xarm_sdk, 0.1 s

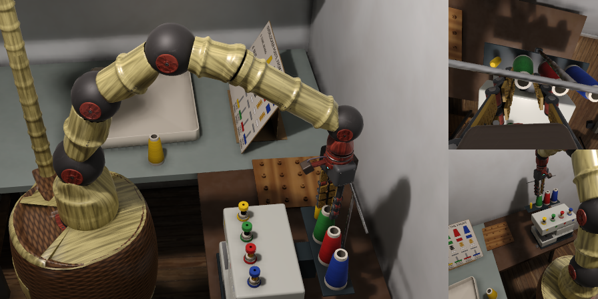R 562 -351 312, 0 1 -100, -13 -99 -1, 33. Base. Camera -168 -1185 1521, 33 65 -69, 89 -46 0
arm.set_servo_cartesian([561.6, -350.7, 312.1, -179.5, 0.1, -7.5])
arm.set_gripper_position(211)
base.move(0.0, 0.0, 0.0)

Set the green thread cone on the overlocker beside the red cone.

arm.set_servo_cartesian([561.8, -351.2, 310.4, -179.4, 0.2, -7.4])
arm.set_gripper_position(302)
base.move(0.1, 0.0, 0.0)
